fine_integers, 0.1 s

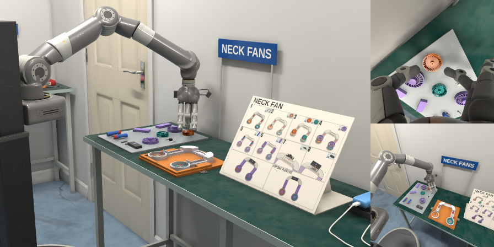R 637 -313 856, 0 0 -100, -79 -61 0, 55, tips 0 -40 164, 30 122 159, 0 38 166, -30 122 159. Camera -985 -1645 1378, 75 62 -24, 64 -77 1
63744,-31291,85625,28179,-13889,-55,5483,0,-4030,16358,3034,12215,15931,0,3783,16550,-3034,12225,15923

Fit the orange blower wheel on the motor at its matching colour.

63744,-31443,84211,28144,-13876,61,5506,0,-4052,16357,3034,12529,15626,0,3815,16559,-3034,12535,15621
